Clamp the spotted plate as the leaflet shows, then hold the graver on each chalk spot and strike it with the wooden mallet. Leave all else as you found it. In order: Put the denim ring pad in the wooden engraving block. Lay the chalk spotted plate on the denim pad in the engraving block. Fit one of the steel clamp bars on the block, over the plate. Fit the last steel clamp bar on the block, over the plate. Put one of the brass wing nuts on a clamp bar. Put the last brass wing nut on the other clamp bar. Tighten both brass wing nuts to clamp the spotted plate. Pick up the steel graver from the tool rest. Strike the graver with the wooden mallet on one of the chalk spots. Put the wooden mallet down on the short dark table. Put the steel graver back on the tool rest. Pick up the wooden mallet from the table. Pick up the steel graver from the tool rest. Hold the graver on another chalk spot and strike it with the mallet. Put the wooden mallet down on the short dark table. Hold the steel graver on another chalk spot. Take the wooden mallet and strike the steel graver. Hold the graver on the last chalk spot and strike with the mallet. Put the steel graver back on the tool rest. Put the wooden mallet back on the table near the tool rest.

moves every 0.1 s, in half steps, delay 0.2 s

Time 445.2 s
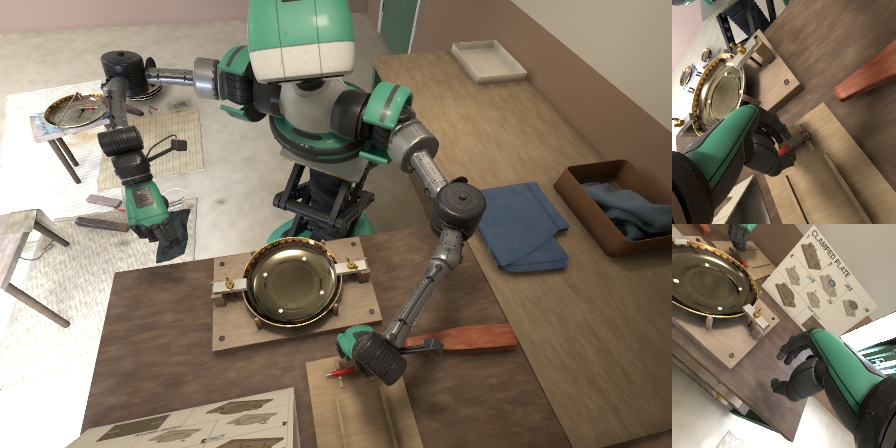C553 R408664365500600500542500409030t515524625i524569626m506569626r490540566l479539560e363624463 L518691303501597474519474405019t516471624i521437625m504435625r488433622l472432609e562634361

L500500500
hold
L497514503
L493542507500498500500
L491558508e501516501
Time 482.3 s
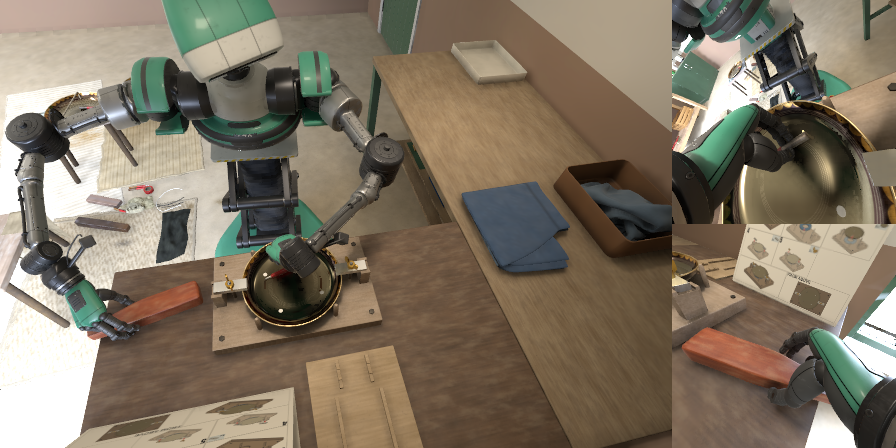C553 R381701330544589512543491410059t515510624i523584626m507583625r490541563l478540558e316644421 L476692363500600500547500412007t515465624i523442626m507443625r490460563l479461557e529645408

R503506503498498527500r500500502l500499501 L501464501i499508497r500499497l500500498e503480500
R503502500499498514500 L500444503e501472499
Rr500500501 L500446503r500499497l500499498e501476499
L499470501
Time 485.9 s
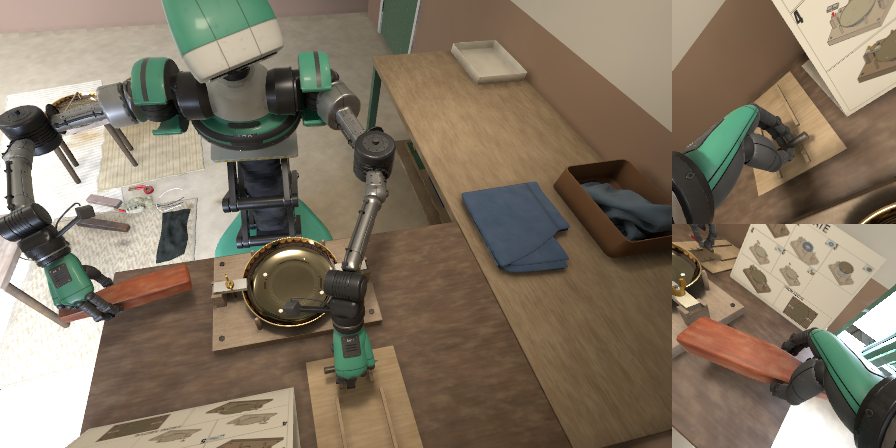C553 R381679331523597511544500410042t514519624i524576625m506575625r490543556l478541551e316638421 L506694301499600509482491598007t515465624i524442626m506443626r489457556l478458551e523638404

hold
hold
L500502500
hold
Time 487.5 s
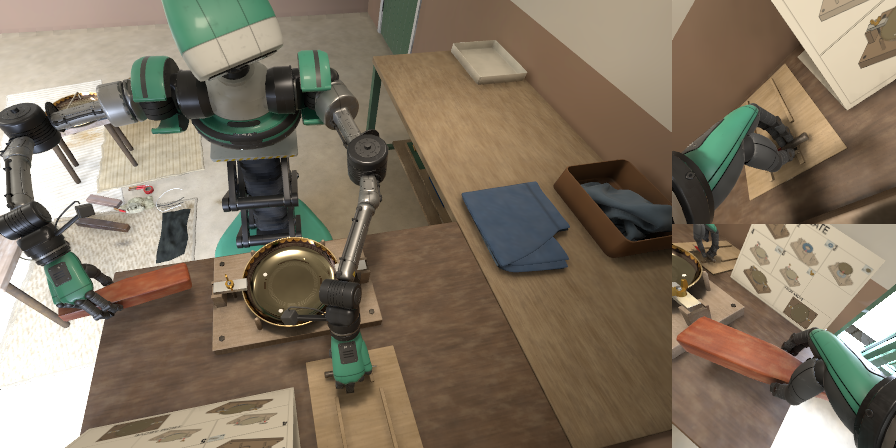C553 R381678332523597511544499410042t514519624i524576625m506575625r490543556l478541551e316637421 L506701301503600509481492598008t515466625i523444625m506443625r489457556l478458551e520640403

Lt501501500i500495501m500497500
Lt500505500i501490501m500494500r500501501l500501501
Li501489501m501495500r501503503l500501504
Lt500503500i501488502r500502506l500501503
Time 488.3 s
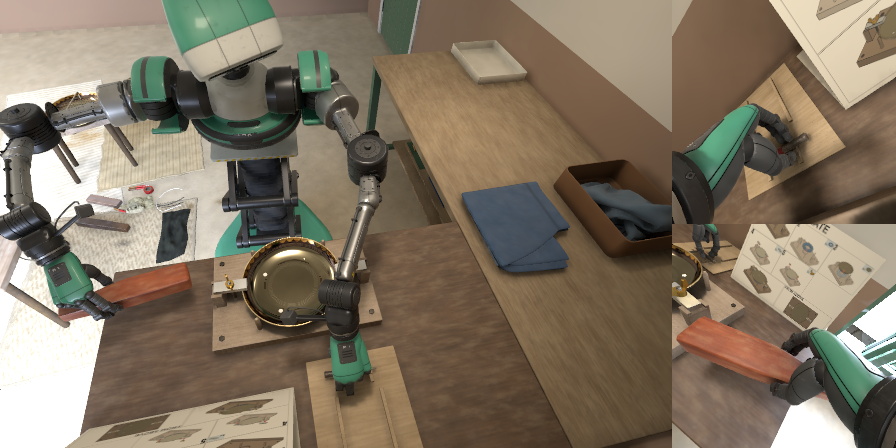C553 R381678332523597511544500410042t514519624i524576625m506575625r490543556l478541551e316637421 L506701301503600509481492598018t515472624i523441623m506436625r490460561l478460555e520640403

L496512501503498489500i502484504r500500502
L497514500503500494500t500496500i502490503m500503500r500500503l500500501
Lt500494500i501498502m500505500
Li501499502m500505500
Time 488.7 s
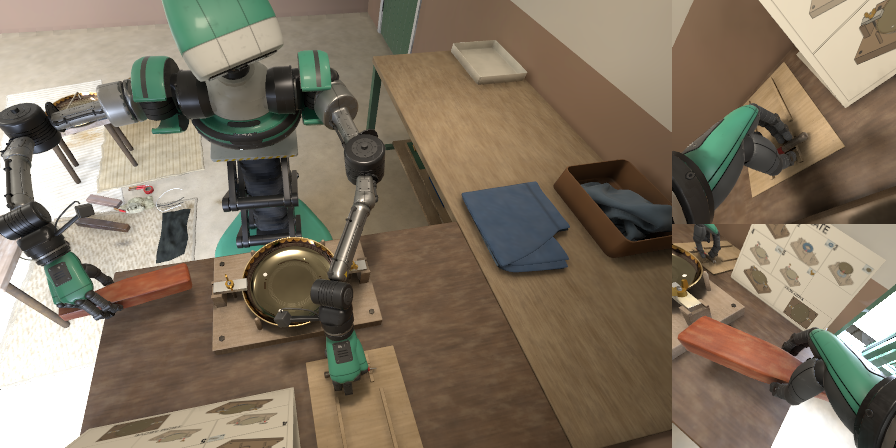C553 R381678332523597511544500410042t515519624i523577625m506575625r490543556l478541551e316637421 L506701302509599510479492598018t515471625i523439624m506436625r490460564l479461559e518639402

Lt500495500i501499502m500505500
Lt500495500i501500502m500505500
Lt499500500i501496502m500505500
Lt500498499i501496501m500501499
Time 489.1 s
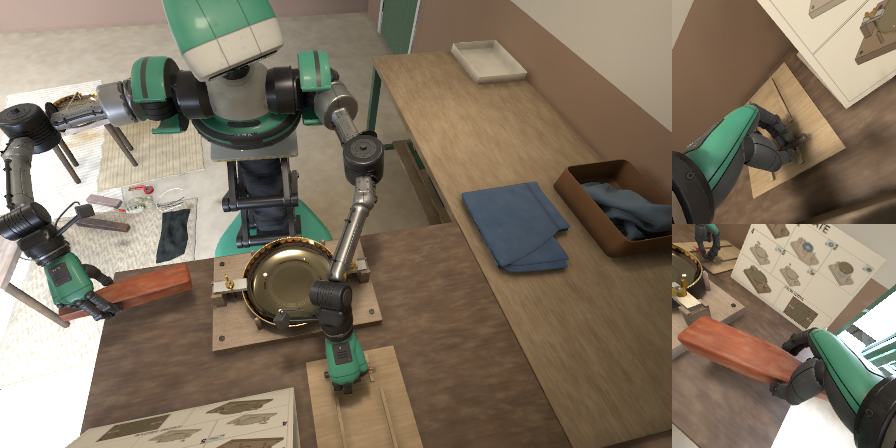C553 R381678332523597511544500410042t515519624i523577625m506575625r490543556l478541551e316637421 L506701301510599510480492598009t515466625i523442624m506441625r490460566l478461559e518639402

Lt500491497i500499500m500503498r500500499l501500499
Lr500499498l501500498
L498510504r500500497
L498506504t501494498i500501500l500500498
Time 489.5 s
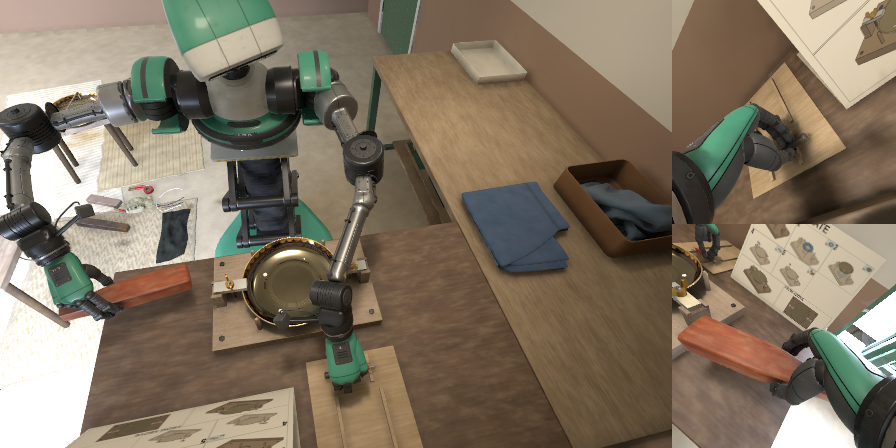C553 R381678332523597511544500410042t515519624i523577625m506575625r490543556l478541551e316637421 L506701301510599510479492598007t515465624i523443624m506443625r490460566l479461559e518639402

L498496504r500500498
L498488504l500499499
L500486503
Lt500498500i501500500m500503498r500499499l500500499
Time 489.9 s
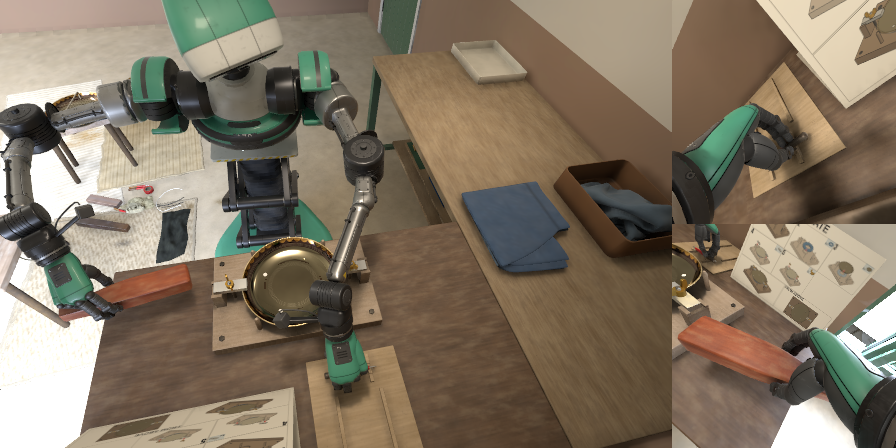C553 R381679332523597511544500410042t515519624i523577625m506575625r490543556l478541551e316637421 L506701301510599511480492598004t515461624i523442624m506443625r490460563l479461557e518639402

Lt500498499i500499500m500501499l500500499
Lt499505502i501498501m500500501r500500504l500501503
Lt499501502i500501501m500502502
hold
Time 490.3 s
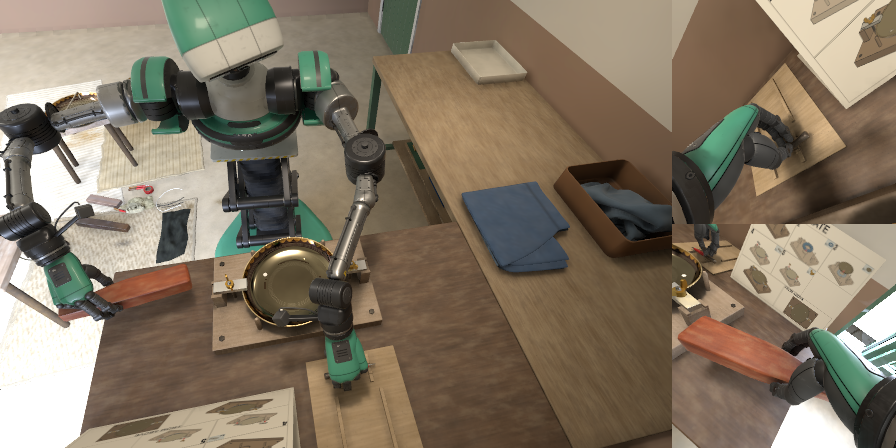C553 R381678332523597511544500410042t515519624i523577625m506575625r490543556l478541551e316637421 L506699302510599511480491598000t516458623i523443624m506446623r490459562l479460556e518638402

Lt500497500i500504500m500503500
L506498503499500501500t500506500i500498500m500493500
L525496507497498508500t500512500i500491500m500488500
L542492510494498514500t500514500i500489500m500486500
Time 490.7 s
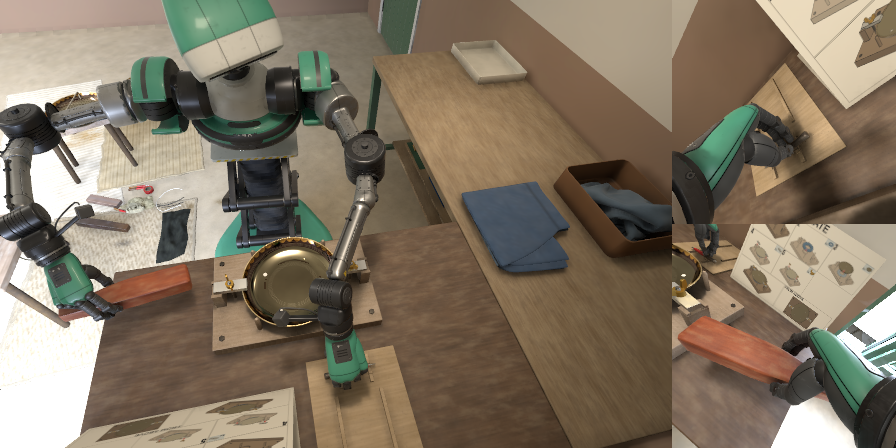C553 R381678332523597511544500410042t515519624i523577625m506575625r490543556l478541551e316637421 L506699302510599511480491598000t515459625i523444625m506448625r490459566l479461559e518638402

L532494508
L511502503
L499518501
L499526501500500500500
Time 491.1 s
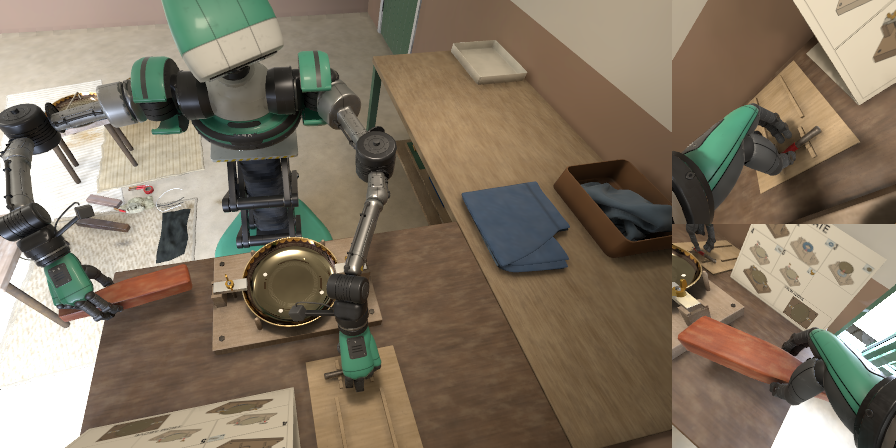C553 R381678332523597511544500410042t515519624i523577625m506575625r490543556l478541551e316637421 L512698303503600508479493598022t515472624i524434625m506435625r490459566l479461559e525638405

L501524501
L500516500
hold
L499502501
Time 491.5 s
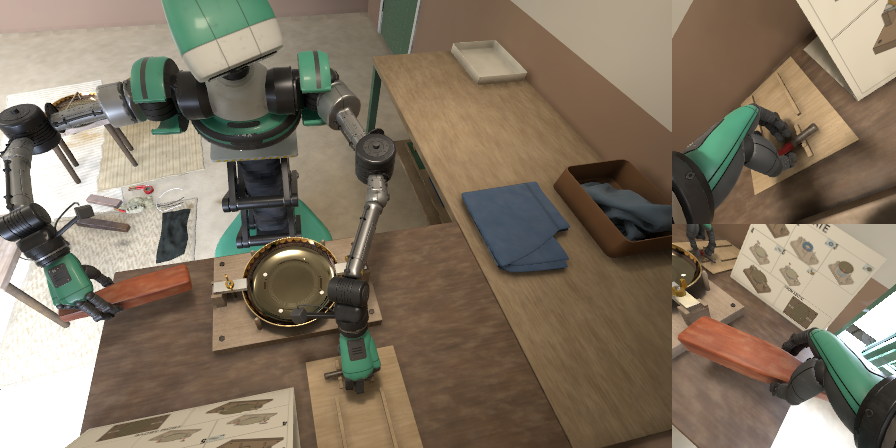C553 R381679332523597511544500410042t515519624i523577625m506575625r490543556l478541551e316637421 L511702303503600508479493598025t515473624i524433625m506433625r490459566l479461559e524641405

Rt503534489m500484495 Lt500499500m500501500
Lt500495500i500504500m500505500
hold
Lt500495500i500504500m500505500
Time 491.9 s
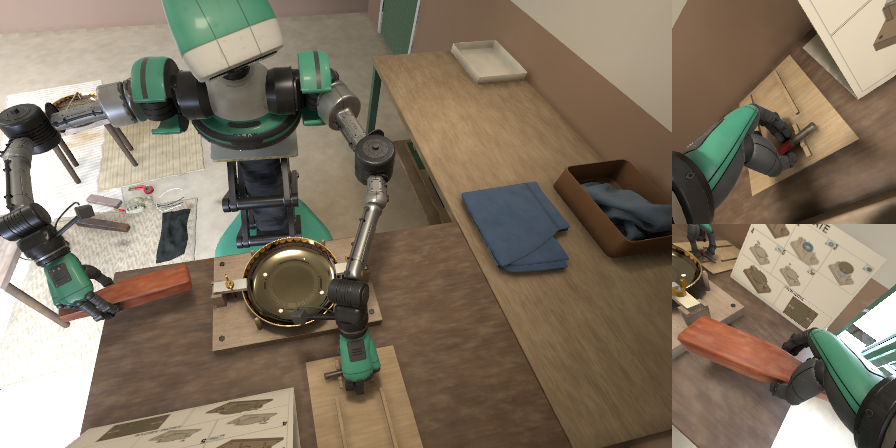C553 R381679332523597511544500410042t515519624i523576625m507575625r490543556l478541551e316637421 L511704303503600508479493598024t515473624i524433625m506434625r490459566l479461559e524641405

Lt500496500i500504500m500505500
Lt500496500i500504500m500505500
Lt500496500i500504500m500505500
Lt500501500i500504500m500501500
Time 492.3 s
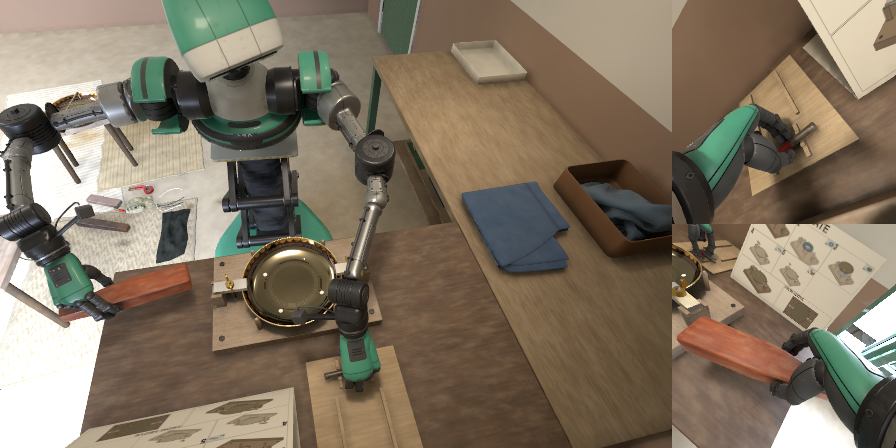C553 R381679332523597511544500410042t515519624i523576625m507575625r490543556l478541551e316637421 L511703303503600508479493598011t515467624i524440625m506441625r490459566l479461559e524641405

Lt500501500i500505500
Lt500494498i500501499m500503498
Lt501487497i499502499m500506498r500500498l500500498
Lt501482495i499504498m499507497r500500497l501500497
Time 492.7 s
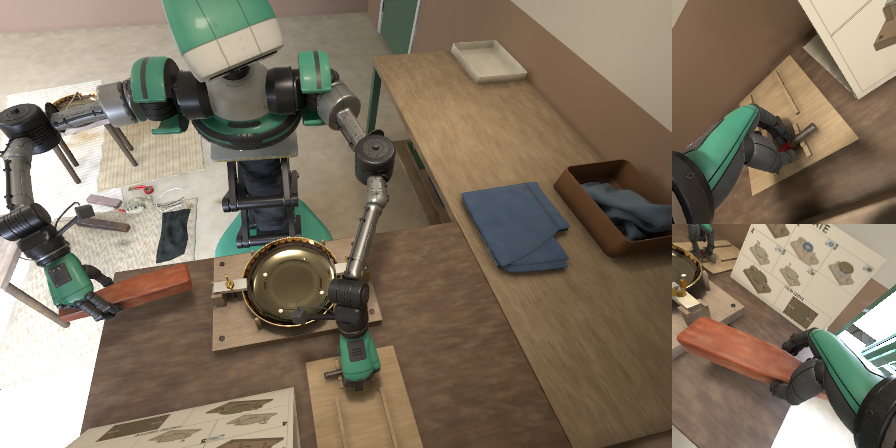C553 R381679332523597511544500410042t515519624i523576625m507575625r490543556l478541551e316637421 L511703303503600508479493598011t515468625i524443626m506442626r490459566l479461559e524641405

Lt501485495i499506498m499507497
L500496500i499507497m499508496r500500497l501499497
L501490501r500500497
L514488503l500500498
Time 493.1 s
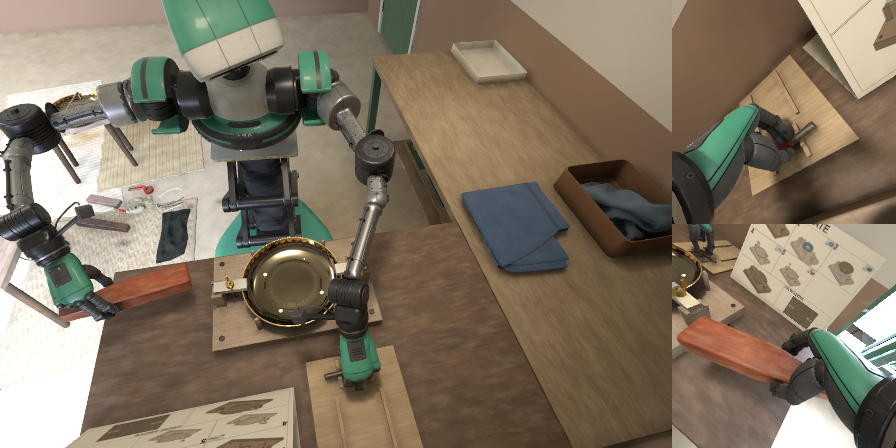C553 R381679332523597511544500410042t515519624i523576625m507575625r490543556l478541551e316637421 L511704303503600508479493598007t515464624i524441625m506442625r490460563l479461557e524641405

L534492507i499506498m500508497r500500497l500500498
L535500508
L518506505t501487496m500507497l500500498
Lt500494498i499503499m499503498l501500500
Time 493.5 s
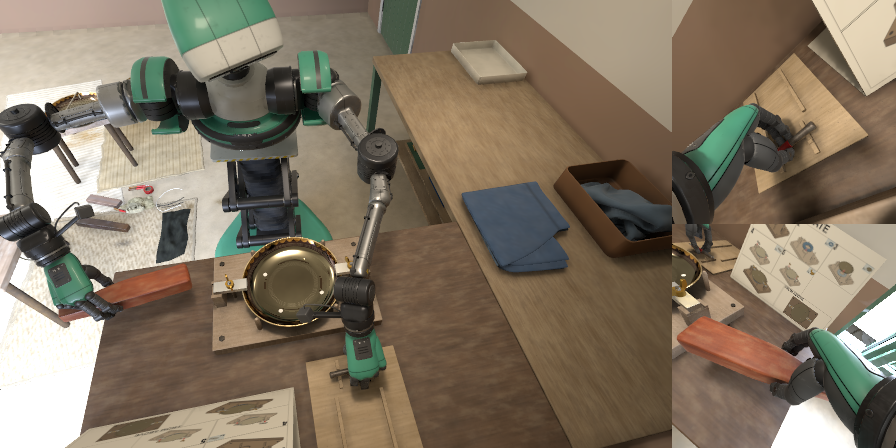C553 R381679332523597511544500410042t515519624i523576625m507575625r490543556l478541551e316637421 L515702303503600508479493598007t515465624i524442625m506443625r490460560l479460554e526641406

Lt500501500i499500500m499500500r500500501l500500501
Lt500501500i500499500m500499500
L501498501t500501500i500498500m500498500
Lt500502500i501498500m500497500
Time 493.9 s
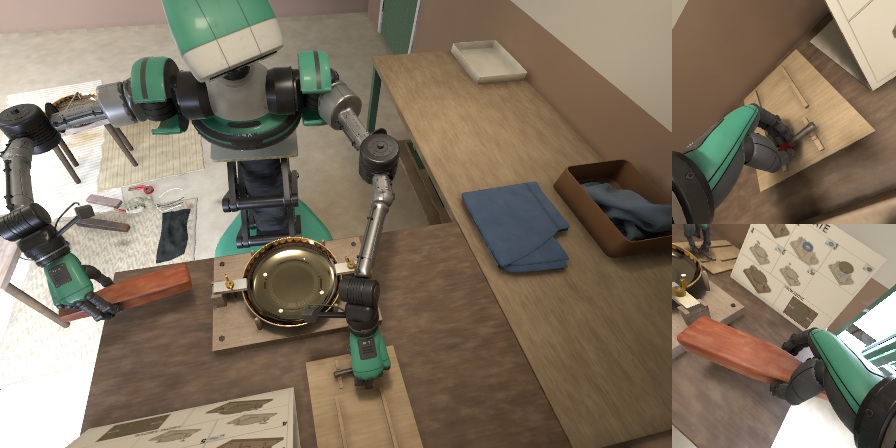C553 R381679332523597511544500410042t515519624i523576625m507575625r490543556l478541551e316637421 L516703304503600508479493598010t515467624i523441625m506442625r490460559l479460553e527641407

Lt500504500i500496500m500496500
Lt500505500i500495500m500494500r500500502l500500502
Lr500501503l500501504
hold
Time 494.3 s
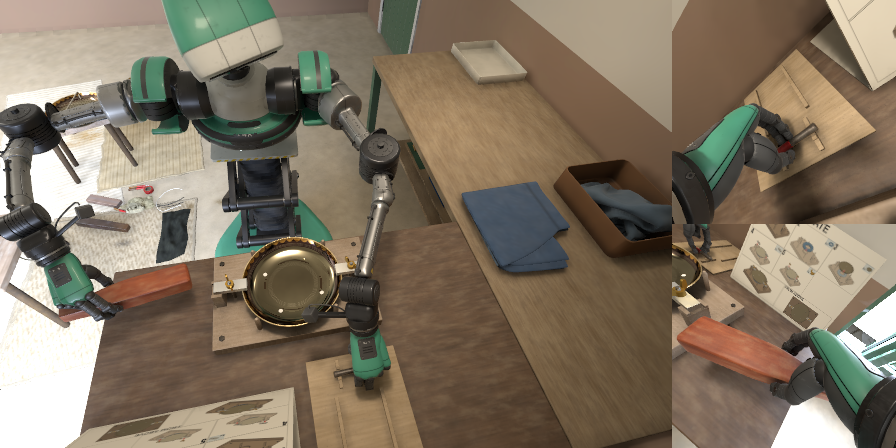C553 R381679332523597511544500410042t515519624i523576625m507575625r490543556l478541551e316637421 L516703304503600508479493598016t515469624i524438625m506438625r490460560l479460554e527641407

Lr500500502l501500503
L485500498500500494500r500500502e489490491
L463502493503500486500l500500502
L461500493503500486500r500500502l500500501
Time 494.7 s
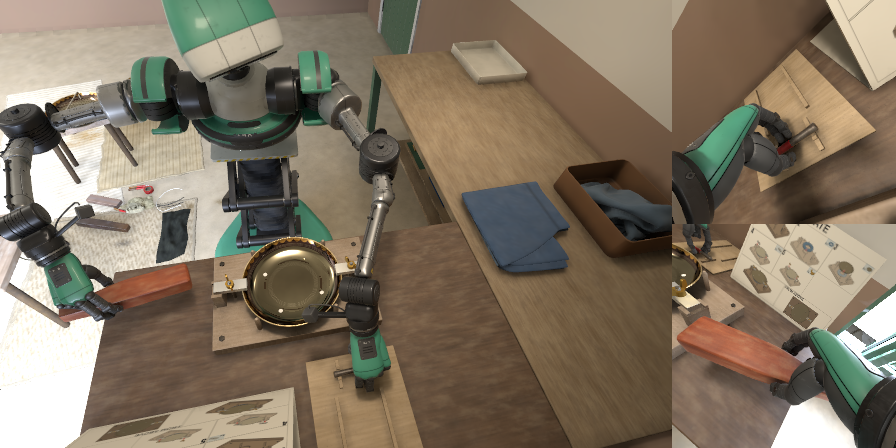C553 R381679332523597511544500410042t515519624i523576625m507575625r490543556l478541551e316637421 L516703304504600508479493598022t515472624i524435625m506434625r490460564l479461558e526641406

L478498496
hold
hold
hold
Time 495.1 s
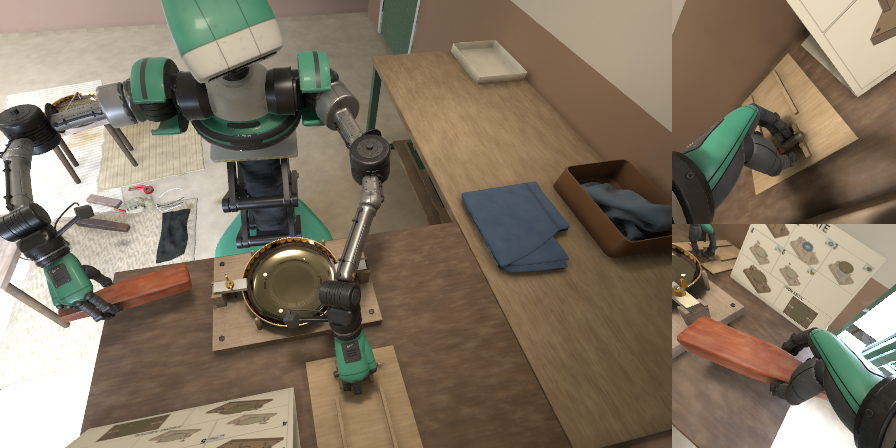C553 R381679332523597511544500410042t515519624i523576625m507575625r490543556l478541551e316637421 L511703302511599510479493597023t515472624i524435625m506434625r491460565l479461559e522640404

hold
Lt500496500i500502500m500504500
Lt500495500i500504500m500505500
Lt500495500m500505500
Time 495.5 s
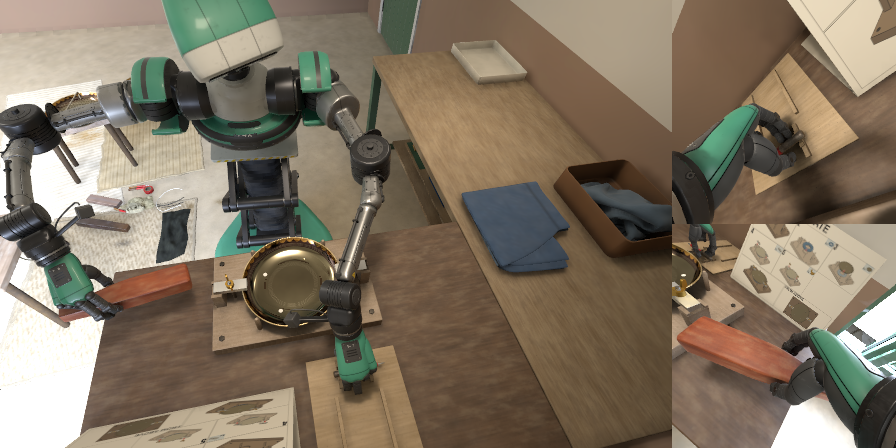C553 R381679332523597511544500410042t515519624i523576625m507575625r490543556l478541551e316637421 L511704303511599510479493597022t515472624i524435625m506434625r491460565l479461559e522640404

Lt500495500i500504500m500505500
Lt500496500i500504500m500505500
Lt500496500m500505500
Lt500501500i500504501m500500499
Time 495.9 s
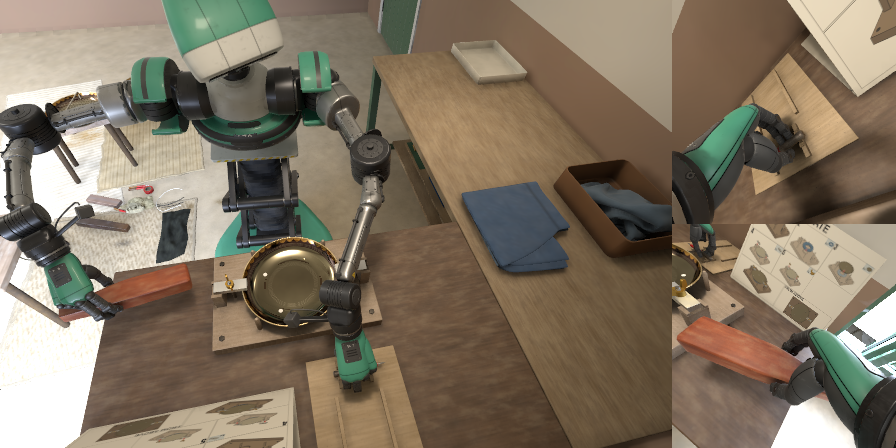C553 R381679332523597511544500410042t515519624i523576625m507575625r490543556l478541551e316637421 L511704303511599510479493597010t515466625i524440625m506441626r491460565l479461559e522640404

Lt500497499i499500500m500502499
Lt501489496i499503498m500506497r500499499l500500499
Lt502481494i499506497m499509497r500500497l500500497
L500496500t502479492i499509496m499511495l501500497
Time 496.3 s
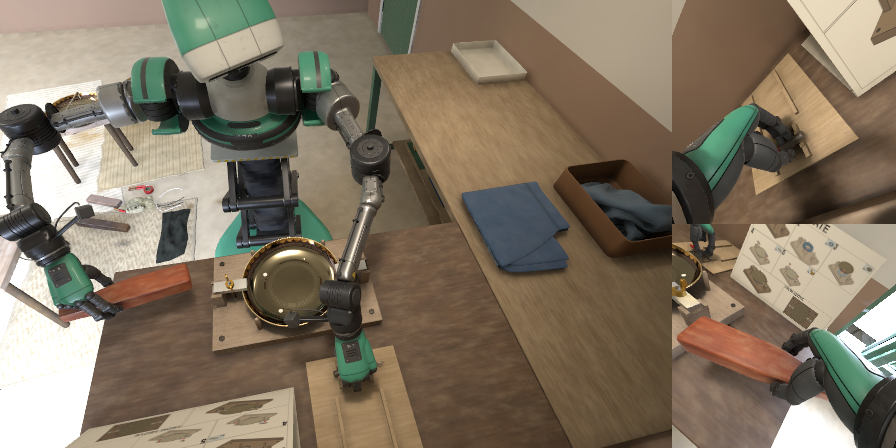C553 R381679332523597511544500410042t515519624i523576625m507575625r490543556l478541551e316637421 L511704303511599510479493597009t515466624i523442625m506442625r491460565l479461559e522640404

L500492500t501482493i499508497r500500497
L500486500t500487495m500510495r500500497l501499498
L500476503t501494498i499503499m500503499l500500498
L500472503t499510504i500495502m501496503r499500499l500500499
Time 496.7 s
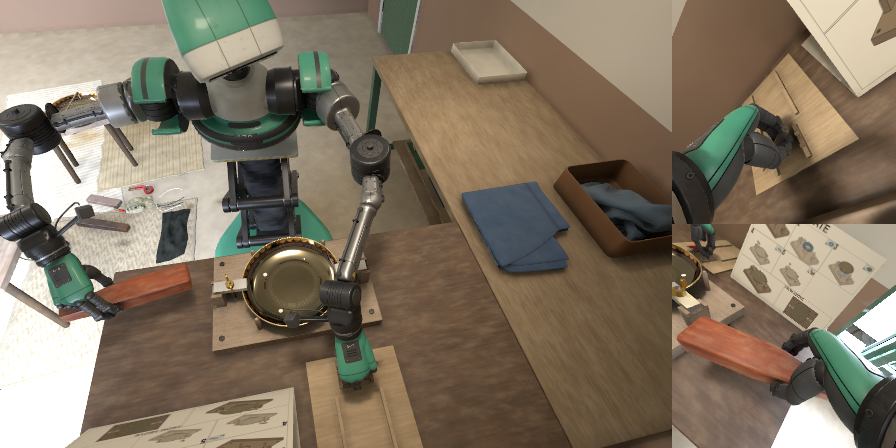C553 R381679332523597511544500410042t515519624i523576625m507575625r490543556l478541551e316637421 L511703302511599510479493597000t516454621i523446623m506449623r491460562l479461556e521640404

L501480501t499505503i501500502m500501502r499500505l500501504
Lt499503503
Rt505534489 Lt499498501i500504500m500499500l500500504
Lt500497500i500505500
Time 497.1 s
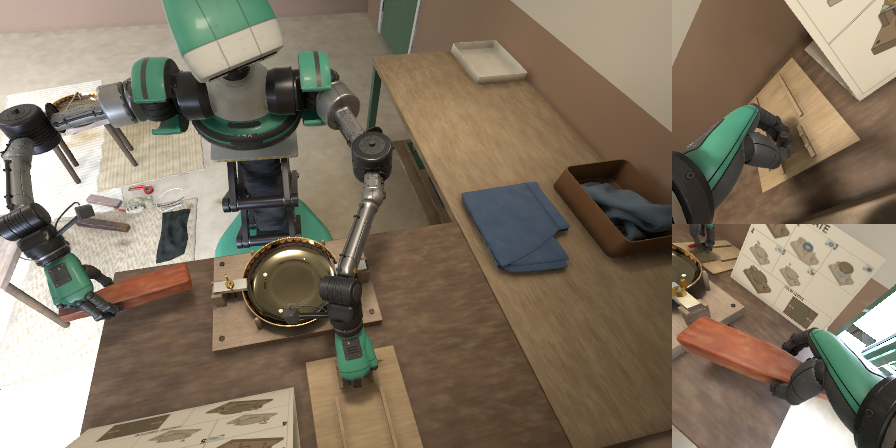C553 R381679332523597511544500410042t515519624i523576625m507575625r490543556l478541551e316637421 L511699303511599510479493597000t515460624i524443625m506447625r490460563l479461557e522638404

L499498501t500495498i499503499m500504498
Lt501488495i498505498m499508497r500499498l500500498
L499502501t502485493i498506496m499509496r500500497l501500497
L501510501t501488495i499504498m499507497
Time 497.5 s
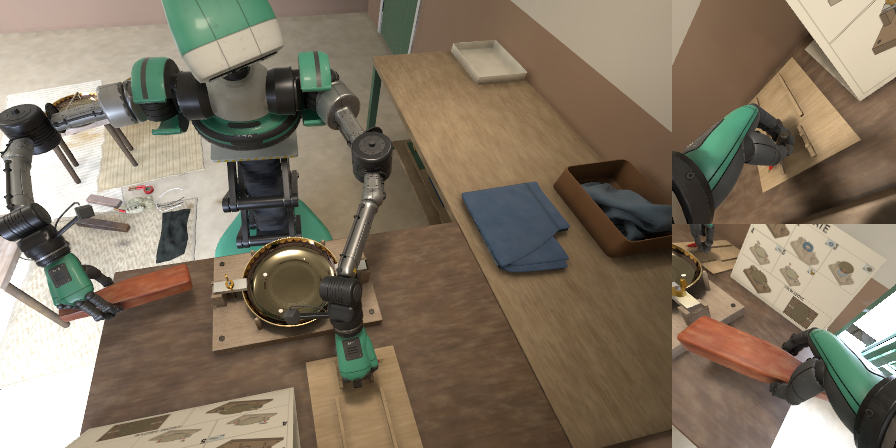C553 R381679332523597511544500410042t515519624i523577625m507575625r490543556l478541551e316637421 L511699303510599510479493597000t515458624i524448625m506448625r490460566l479461560e522638404

L501516501t501490496r500500497l501499497
L500516503t501492497r500500497
L499512501m500505498l500500498
L500510503t501492497r500500498l500500498
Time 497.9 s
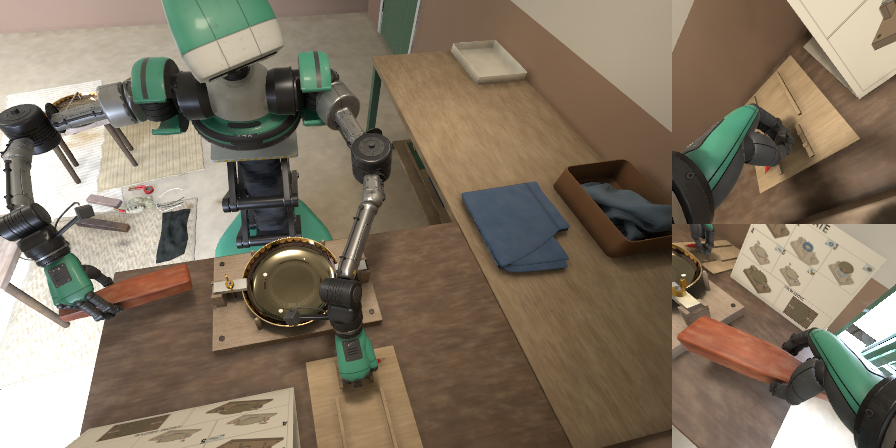C553 R381679332523597511544500410042t515519624i523577625m507575625r490543556l478541551e316637421 L511702303511599510479493597000t515455623i523448625m505450625r490460561l479460555e522639404

Lt501495498i499502499m500503498l500500499
Lt500502500i500497500m501497500r500500502l501500502
L500498500t500509501i500493501m501491500l500501504
Lt500510501i501493501m501490501r500499505l500501503
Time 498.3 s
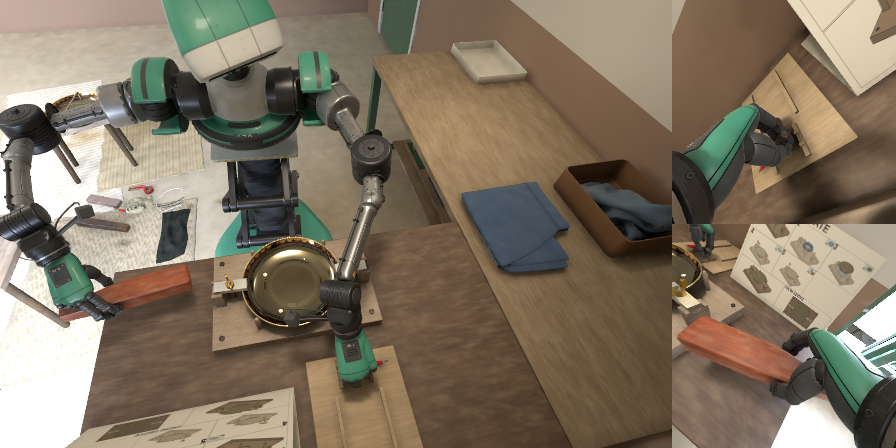C553 R381679332523597511544500410042t515519624i523577625m507575625r490543556l478541551e316637421 L511703303511599510479493597000t515457623i523447625m506449625r490460560l479460554e522640404

hold
Lm500496500r500500502l501500502
Li500499500m500499500r500500502
hold
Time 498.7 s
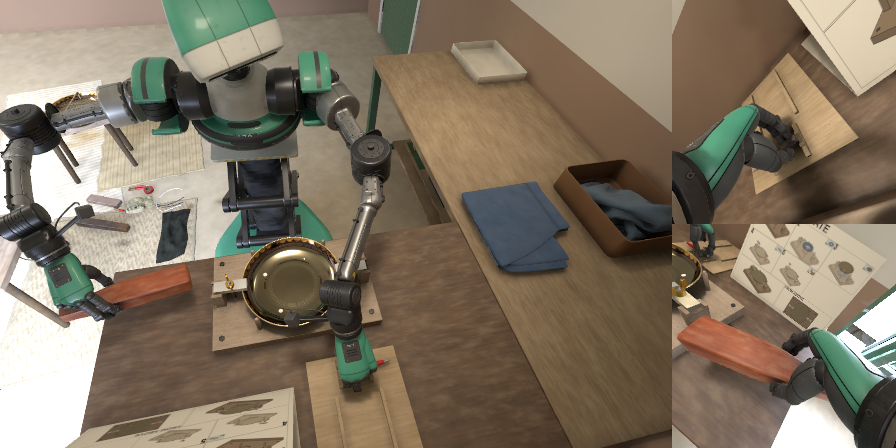C553 R381679332523597511544500410042t515519624i523577625m507575625r490543556l478541551e316637421 L511703303511599510479493597011t515466624i524440626m507439626r490459564l478461557e522640404

Lt500506500i500494500m500495500r500500501l500500501
Lt500507500i500494500
hold
hold
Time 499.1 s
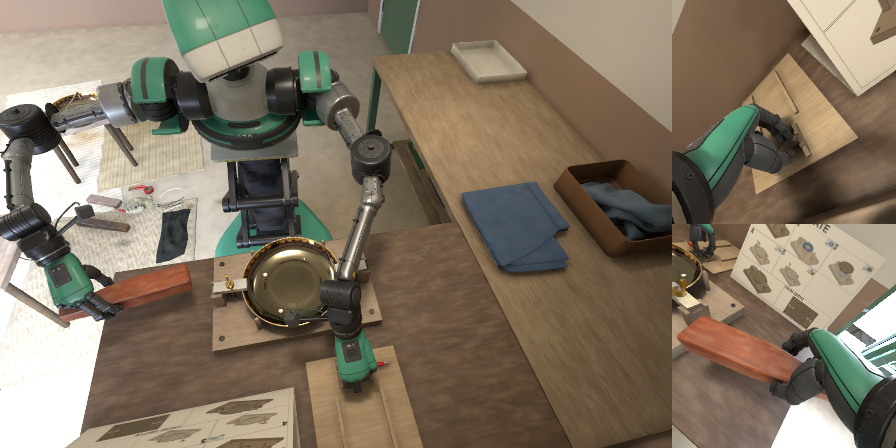C553 R381679332523597511544500410042t515519624i523577625m507575625r490543556l478541551e316637421 L511703303511599510479493597020t515471624i524436626m507435625r490459566l479461559e522640404

Lm500499500
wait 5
L501496501
hold
hold
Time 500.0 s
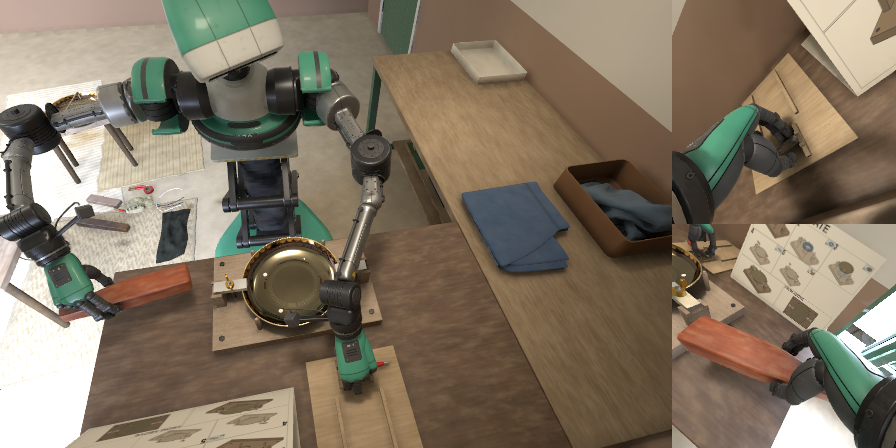C553 R381679332523597511544500410042t515519624i523577625m507575625r490543556l478541551e316637421 L511703303511599510479493597025t515473624i524434626m507433625r490460566l479461560e522640404

hold
Rt503534489m499484496 L513500502499494496500t500499500i500501500m500501500
L524502502497490494500
L521500502497492494500
hold
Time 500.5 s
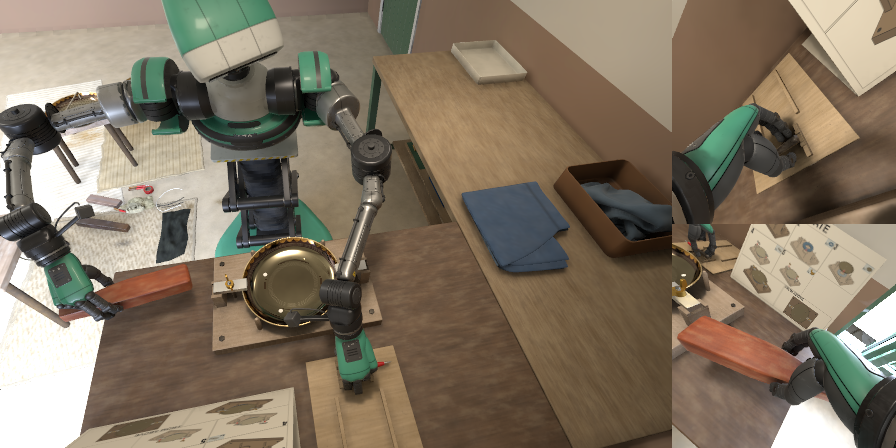C553 R381679332523597511544500410042t515519624i523577625m507575625r490543556l478541551e316637421 L512703303511599510478493597025t515473624i524434626m507433625r490460566l479461560e522640404

hold
hold
Lt500496500i500506500m500505500
hold
Lt500496500i500506500m500505500
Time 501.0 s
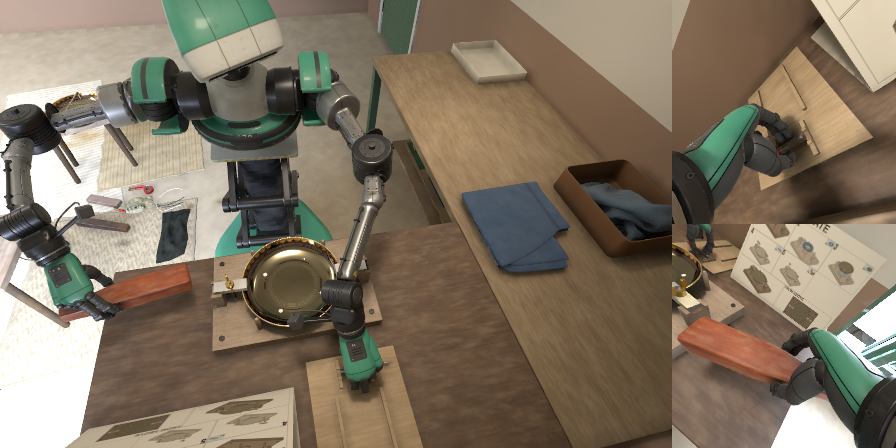C553 R381679332523597511544500410042t515519624i523577625m506575626r490543556l478541551e316637421 L514703303513599509474495596023t515472624i524435626m507434625r490460566l479461560e523640404

Lt500496500i500506500m500505500
Lt500496500i500506500m500505500
Lt500496500i500506500m500505500
Lt500499499i499502499m500501499
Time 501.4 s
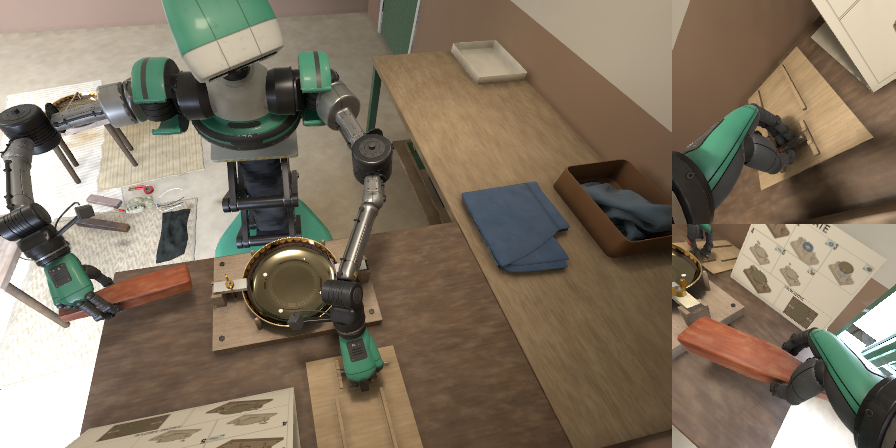C553 R381679332523597511544500410042t515519624i523577625m506575626r490543556l478541551e316637421 L514703303514599509474495596011t515468624i524442626m507441625r490460566l479461560e523640404

Lt500494498i499503498m499502498r500500499l500500499
Lt501489497i498504498m499504498r500500497l501500497
Lt501489497i499505498
Lr500500497l501499497
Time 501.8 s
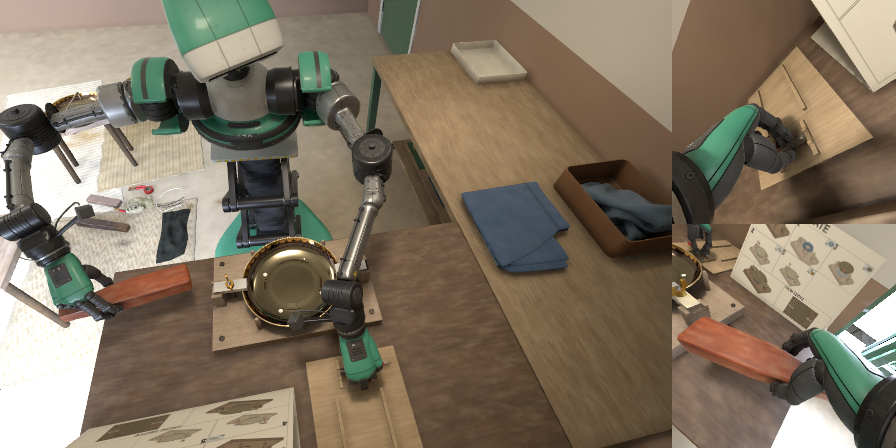C553 R381679332523597511544500410042t515519624i523577625m506575626r490543556l478541551e316637421 L514703303514599509474495596009t515468624i524444626m507442625r490460566l479461559e523640404

Li499506498r500500497l501499497
hold
Lr500500497l500500498
Lr500500497l500500498
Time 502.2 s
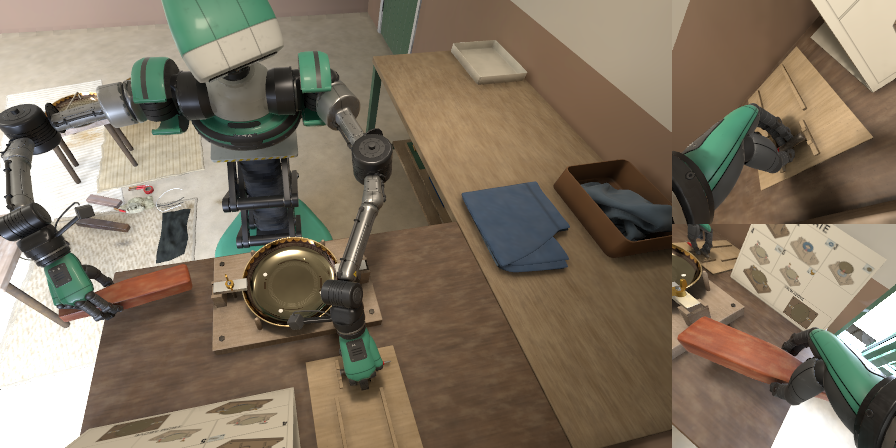C553 R381679332523597511544500410042t515519624i523577625m506575626r490543556l478541551e316637421 L514703303514599509474495596008t515466624i524444625m506443625r490460562l479460556e523640404

Lt500495499i499503499m500502499r500500499l500500499
Lt500499500i501500500m500501500r500500502l500500501
Lt500501500i500499500m500499500r500500502
Lt500501500i500498500m500498500
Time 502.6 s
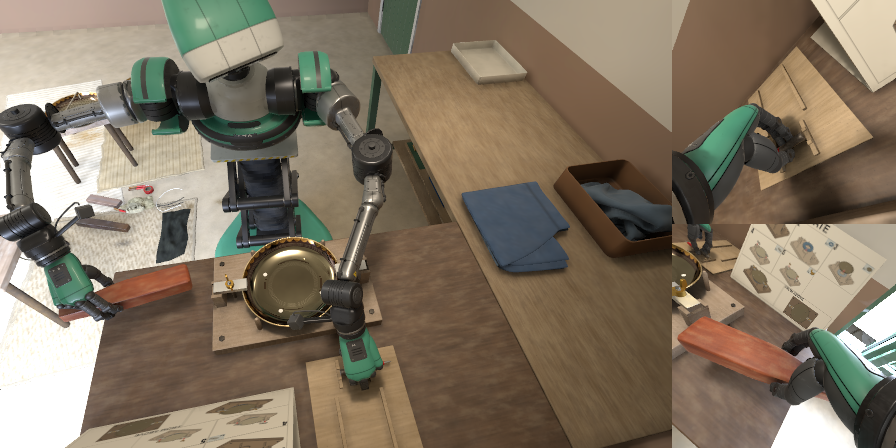C553 R381679332523597511544500410042t515519624i523577625m506575626r490543556l478541551e316637421 L514703303514599509474495596008t515467624i524444626m506443625r490460559l479460553e523640404

Lt500502500i499498500m500497500
Lt500503500i500497500m500497500
Lt500504500i500493500m500495500r500500502l500500502
Lt500502500l500500503
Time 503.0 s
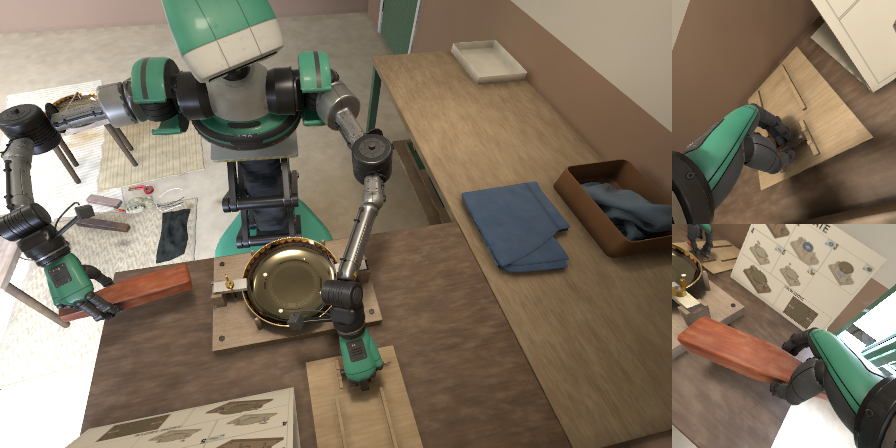C553 R381679332523597511544500410042t515519624i523577625m506575626r490543556l478541551e316637421 L514703303514599509474495596013t515469625i524442626m506440625r490460561l479460555e523640404

Lm500497500r500499503
Lr500500502
L501498501497500508500r500500502l500500502
L501492501493502522500
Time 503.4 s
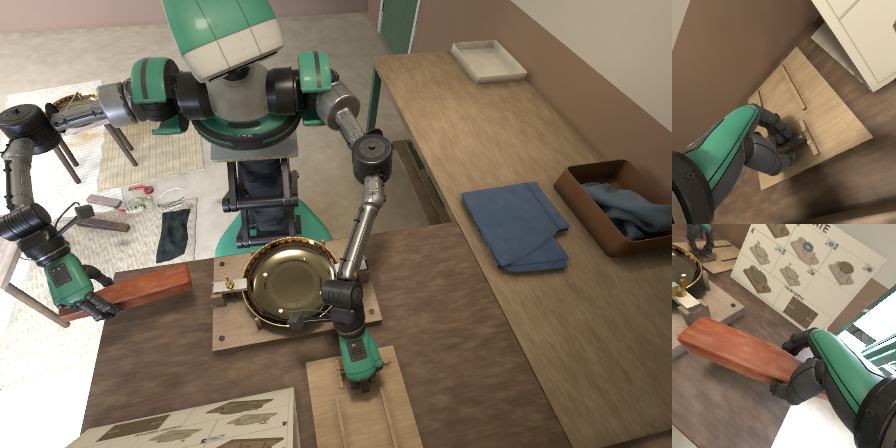C553 R381679332523597511544500410042t515519624i523577625m506575626r490543556l478541551e316637421 L514703303514599509474495596021t515472625i524435626m506436625r490459564l478460557e523640404

L503490500493502525500r500500502
hold
Ll501501501
hold
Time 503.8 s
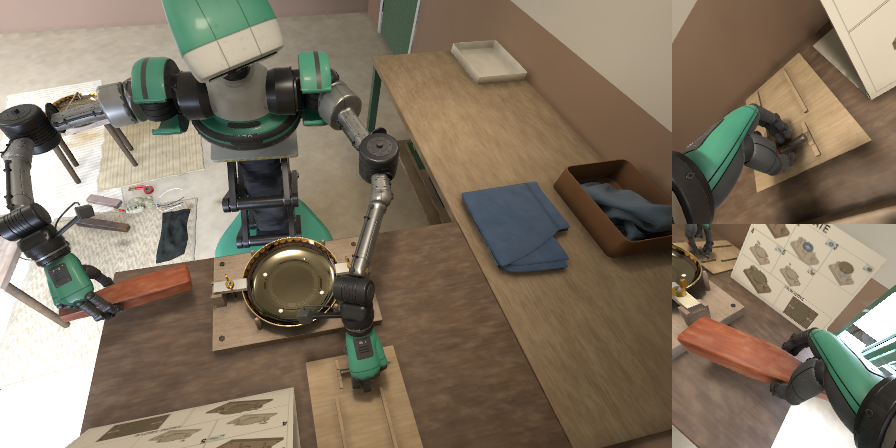C553 R381678332523597511544500410042t515519624i523577625m506575626r490543556l478541551e316637421 L514702303501600506476495597021t515471625i524435626m506435625r491460566l478460559e526641406

Lt500496500i500504500m500503500
Lt500494500i500506500m500505500
Li500506500m500505500
L500498503t500495500i500507500m500505500
